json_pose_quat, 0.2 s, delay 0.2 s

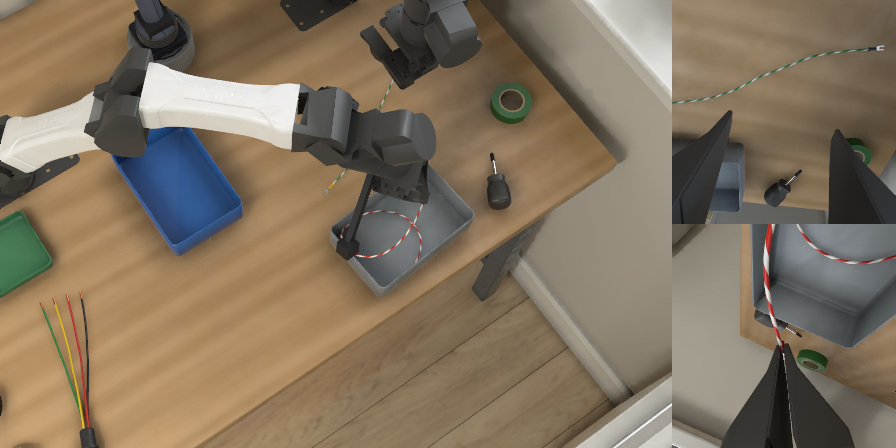R 463 154 113, 18 61 -77, -80 -36 -47, 3. L 258 256 154, -1 1 -100, 3 100 1, 75. Camera 804 -259 1373, -28 22 -94, 57 82 2
{"right": {"position": [0.463, 0.154, 0.113], "rotation": [0.330, -0.822, 0.459, 0.074], "gripper": 0.003}, "left": {"position": [0.258, 0.256, 0.154], "rotation": [0.004, -0.014, -1.000, -0.003], "gripper": 0.075}}

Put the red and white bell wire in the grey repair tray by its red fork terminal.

{"right": {"position": [0.475, 0.177, 0.040], "rotation": [0.306, -0.878, 0.367, 0.011], "gripper": 0.000}}
